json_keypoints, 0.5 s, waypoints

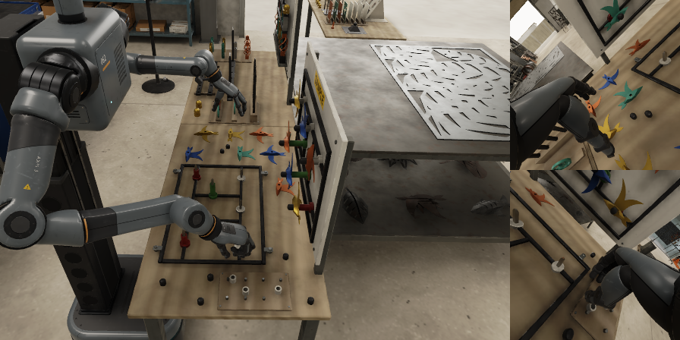R 465 -279 82, 5 2 -100, 97 23 5, 26, tips 17 25 124, 25 68 125, 6 68 124, -13 41 66. L 415 402 152, -1 0 -100, -99 16 1, 96, tips 17 13 122, 29 -106 123, 6 -107 125, -18 -107 121. Base. Camera 485 -966 913, 3 79 -62, 100 -1 4
{"right": {"points": [459.3, -282.1, 201.4, 442.8, -284.7, 80.4, 487.5, -274.0, 82.8], "thumb": [16.5, 25.5, 123.5], "index": [25.4, 67.8, 125.0], "middle": [5.6, 68.2, 124.4], "ring": [-13.1, 40.5, 66.5]}, "left": {"points": [416.0, 401.8, 271.5, 357.3, 411.4, 152.3, 471.8, 392.4, 150.9], "thumb": [16.9, 12.8, 121.9], "index": [29.1, -106.0, 123.5], "middle": [5.6, -106.9, 124.6], "ring": [-18.0, -106.9, 121.0]}, "base": [0.0, 0.0, 0.000]}

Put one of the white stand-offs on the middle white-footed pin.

{"right": {"points": [492.6, -364.3, 165.0, 475.9, -366.2, 44.0, 521.1, -358.3, 46.4], "thumb": [16.6, 24.8, 123.5], "index": [25.8, 67.8, 125.0], "middle": [5.6, 67.7, 124.3], "ring": [-13.3, 40.4, 66.2]}, "left": {"points": [415.9, 401.7, 271.6, 357.3, 411.4, 152.3, 471.7, 392.4, 150.9], "thumb": [16.8, 12.6, 122.0], "ring": [-18.0, -107.0, 121.0]}}
